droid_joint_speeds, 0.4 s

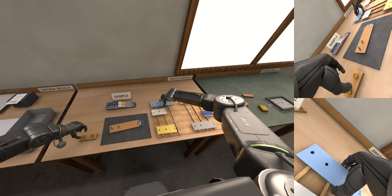R joints 71 37 -100 65 53 -36 55, 656 -244 17, 0 4 -100, 100 -3 0, 53, tips 13 6 104, 18 71 105, 4 72 105, -10 71 102, -23 68 92. L joints 94 80 -122 119 63 -29 20, 442 298 95, 0 -1 -100, -86 50 0, 17, tips 13 -19 104, 13 -60 105, 5 -37 63, -8 -34 56, -18 -33 51. Torso joints 797. Base. Camera 134 -14 625, 70 -12 -71, -17 -98 0

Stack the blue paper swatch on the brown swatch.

[0.07, 0.06, 0.02, 0.13, 0.01, -0.09, 0.01, 0.54, 0.000, 0.000, 0.000, 0.000, -0.003, 0.000, 0.000, 0.000, 0.000, -0.003, -0.002, 0.000, 0.000, 0.000, 0.000, 0.00, 0.00, 0.00, 0.00, 0.00, 0.00, 0.00, 0.80, 0.000, 0.000, 0.000, 0.000, 0.000, 0.000, 0.000, 0.000, 0.000, 0.000, 0.000, 0.000, 0.000, 0.000, 0.000, 0.000, 0.000, 0.000, 0.000]
